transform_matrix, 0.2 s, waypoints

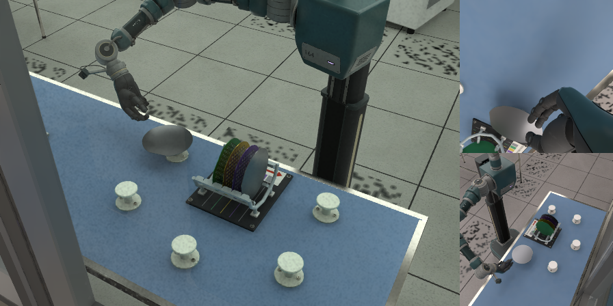R 496 -334 98, -1 99 -14, 0 -14 -99, 11, tips 15 33 124, 24 60 125, 6 60 125, -10 40 66, -21 39 59. Base. Camera 1197 742 981, -54 -55 -64, -71 70 0
matrix: 1.000 0.001 -0.015 0.496 0.015 -0.143 0.990 -0.334 -0.001 -0.990 -0.143 0.098; gripper: 0.011; thumb: 0.015 0.033 0.124; index: 0.024 0.060 0.125; middle: 0.006 0.060 0.125; ring: -0.010 0.040 0.066; little: -0.021 0.039 0.059
base: 0.000 0.000 0.000

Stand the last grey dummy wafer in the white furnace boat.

matrix: 1.000 0.000 -0.015 0.496 0.015 -0.144 0.989 -0.331 -0.002 -0.990 -0.144 0.088; gripper: 0.012; thumb: 0.015 0.034 0.124; index: 0.024 0.059 0.125; little: -0.021 0.039 0.058
